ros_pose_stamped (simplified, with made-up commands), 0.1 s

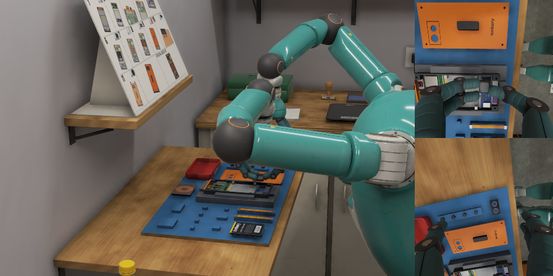R 386 -145 981, 0 0 -100, -99 17 0, 126, tips 0 -75 146, 12 74 147, -12 74 147. L 381 33 955, 1 -9 -100, -100 4 -2, 12, tips 0 16 129, 12 -14 130, -12 -13 131. Base. Camera 89 1681 1602, 24 -92 -30, -97 -25 -2
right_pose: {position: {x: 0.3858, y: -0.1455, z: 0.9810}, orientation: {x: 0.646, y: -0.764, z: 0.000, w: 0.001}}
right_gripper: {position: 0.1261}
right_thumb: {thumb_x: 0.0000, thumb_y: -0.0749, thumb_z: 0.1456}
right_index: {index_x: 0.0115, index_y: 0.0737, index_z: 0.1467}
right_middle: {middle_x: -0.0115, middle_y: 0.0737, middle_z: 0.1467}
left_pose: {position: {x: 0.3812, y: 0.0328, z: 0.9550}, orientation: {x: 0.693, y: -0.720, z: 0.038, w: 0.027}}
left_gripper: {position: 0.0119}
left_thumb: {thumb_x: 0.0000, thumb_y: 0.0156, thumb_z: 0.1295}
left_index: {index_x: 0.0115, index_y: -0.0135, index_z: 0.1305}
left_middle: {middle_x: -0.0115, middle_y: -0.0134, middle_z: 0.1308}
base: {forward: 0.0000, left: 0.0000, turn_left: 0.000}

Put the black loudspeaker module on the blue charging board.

right_pose: {position: {x: 0.3860, y: -0.1455, z: 0.9809}, orientation: {x: 0.646, y: -0.764, z: 0.000, w: 0.001}}
right_index: {index_x: 0.0115, index_y: 0.0736, index_z: 0.1468}
right_middle: {middle_x: -0.0115, middle_y: 0.0736, middle_z: 0.1468}
left_pose: {position: {x: 0.3775, y: 0.0328, z: 0.9480}, orientation: {x: 0.692, y: -0.720, z: 0.036, w: 0.032}}
left_gripper: {position: 0.0000}
left_thumb: {thumb_x: 0.0000, thumb_y: 0.0086, thumb_z: 0.1254}
left_index: {index_x: 0.0115, index_y: -0.0076, index_z: 0.1275}
left_middle: {middle_x: -0.0115, middle_y: -0.0075, middle_z: 0.1277}
